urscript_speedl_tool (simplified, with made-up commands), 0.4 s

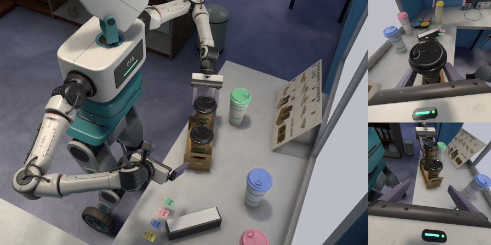R 0 1085 747, 42 58 70, 86 0 -51, 128. L 140 1149 1011, -6 57 -82, -100 0 8, 74. Base. Camera 1334, 4 77 64, 100 -5 0

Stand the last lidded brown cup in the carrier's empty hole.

right: speedl(in_tool([0.000, 0.000, 0.000, 0.00, 0.00, 0.00]), a=5)
right: rq_move(1)
left: speedl(in_tool([-0.089, -0.001, 0.065, 0.00, 0.00, 0.00]), a=5)
left: rq_move(110)
set_base([0.000, 0.000, 0.000])
